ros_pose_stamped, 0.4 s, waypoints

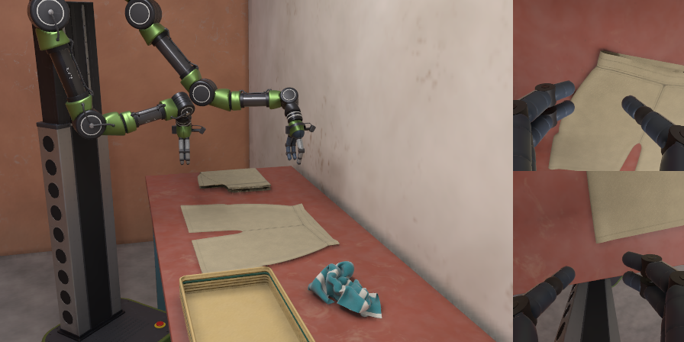R 271 205 1007, 0 0 -100, 62 -79 0, 50, tips 0 -34 146, 12 33 147, -12 33 147. L 649 425 1008, 0 0 -100, 76 -65 0, 49, tips 0 34 145, 12 -33 146, -12 -33 146. Base. Camera 1554 -1386 1539, -49 82 -28, 86 51 0
right_pose: {position: {x: 0.2708, y: 0.2052, z: 1.0069}, orientation: {x: 0.945, y: 0.327, z: -0.001, w: 0.000}}
right_gripper: {position: 0.0499}
right_thumb: {thumb_x: 0.0000, thumb_y: -0.0339, thumb_z: 0.1459}
right_index: {index_x: 0.0115, index_y: 0.0331, index_z: 0.1467}
right_middle: {middle_x: -0.0115, middle_y: 0.0331, middle_z: 0.1467}
left_pose: {position: {x: 0.6494, y: 0.4249, z: 1.0078}, orientation: {x: -0.908, y: -0.420, z: -0.001, w: 0.000}}
left_gripper: {position: 0.0495}
left_thumb: {thumb_x: 0.0000, thumb_y: 0.0337, thumb_z: 0.1452}
left_index: {index_x: 0.0115, index_y: -0.0329, index_z: 0.1464}
left_middle: {middle_x: -0.0115, middle_y: -0.0329, middle_z: 0.1464}
base: {forward: 0.0000, left: 0.0000, turn_left: 0.000}

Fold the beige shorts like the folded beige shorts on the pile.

right_pose: {position: {x: 0.2706, y: 0.2055, z: 0.9089}, orientation: {x: 0.945, y: 0.327, z: -0.001, w: 0.000}}
right_gripper: {position: 0.0490}
right_thumb: {thumb_x: 0.0000, thumb_y: -0.0338, thumb_z: 0.1460}
right_index: {index_x: 0.0115, index_y: 0.0324, index_z: 0.1463}
right_middle: {middle_x: -0.0115, middle_y: 0.0324, middle_z: 0.1463}
left_pose: {position: {x: 0.6489, y: 0.4246, z: 0.9098}, orientation: {x: -0.908, y: -0.420, z: -0.001, w: 0.000}}
left_gripper: {position: 0.0497}
left_thumb: {thumb_x: 0.0000, thumb_y: 0.0338, thumb_z: 0.1449}
left_index: {index_x: 0.0115, index_y: -0.0324, index_z: 0.1464}
left_middle: {middle_x: -0.0115, middle_y: -0.0324, middle_z: 0.1464}
base: {forward: 0.0001, left: 0.0001, turn_left: 0.000}
